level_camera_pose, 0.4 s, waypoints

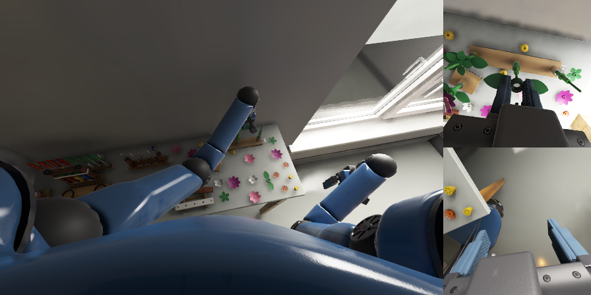R 494 732 209, 0 100 0, 100 0 -5, 94. L 87 684 480, -2 99 13, 98 0 19, 21. Base. Head 3 62. Camera 869, 0 88 47, 100 0 0
R623683302500600500600500495094 L522671370498599513598500519021 B500500500 E500500

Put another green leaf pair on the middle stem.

L522678370497599514598501519017
